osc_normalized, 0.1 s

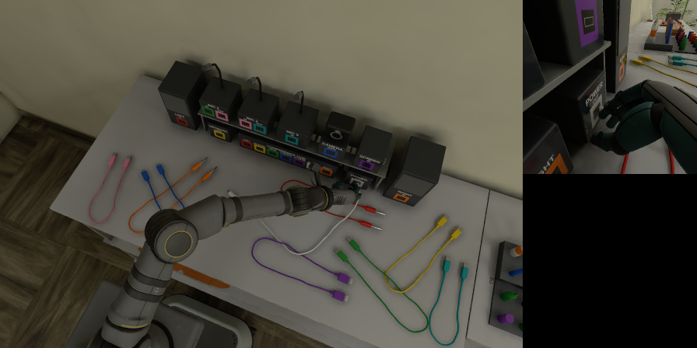R 646 -329 33, 71 0 -71, 0 -100 0, 16, tips 13 24 104, 20 55 105, 5 52 103. Base. Camera 177 -271 1000, 39 17 -91, 37 -93 -1

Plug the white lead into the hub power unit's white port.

[0.000, 0.000, 0.000, 0.000, 0.000, 0.000, 0.36, 0.000, 0.000, 0.000, 0.000, 0.000, 0.000, 0.001, 0.011, 0.003, 0.000, 0.000, 0.000]
